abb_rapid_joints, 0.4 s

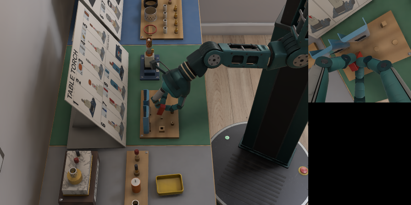R joints 55 -4 104 20 -43 145, 337 -331 84, 18 -32 -93, -82 47 -32, 7, tips 0 -17 151, 1 0 149, -15 9 151. Torso joints 822. Base. Camera 1082 65 1209, -52 -30 -80, -48 88 -1
MoveAbsJ [55.0,-4.2,104.3,20.1,-43.0,144.8], vmax, fine, tool0;
g_MoveTo 6.6;
Set_thumb [0.0,-16.7,151.1];
Set_index [0.7,0.4,148.7];
Set_middle [-14.9,8.6,151.0];
Set_torso [822.2];
Set_base [0.0,0.0,0.0];

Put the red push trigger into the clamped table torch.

MoveAbsJ [61.6,-2.5,110.8,24.1,-53.5,141.4], vmax, fine, tool0;
g_MoveTo 0.0;
Set_thumb [0.0,-3.7,144.1];
Set_index [-6.3,-3.6,144.7];
Set_middle [2.1,-2.4,141.0];
Set_base [0.2,0.0,0.0];
